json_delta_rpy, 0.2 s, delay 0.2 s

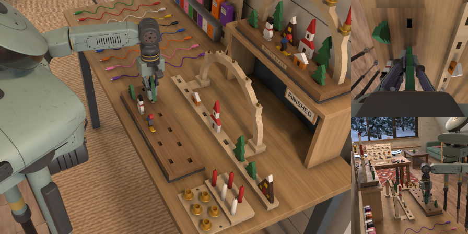R 665 120 83, 0 0 -100, 93 -38 0, 11. Base. Camera -88 -684 1004, 53 49 -69, 68 -73 1

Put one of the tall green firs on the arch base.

{"arm": {"position": {"x": 0.3, "y": 0.2, "z": -4.9}, "grip": 0.00}}
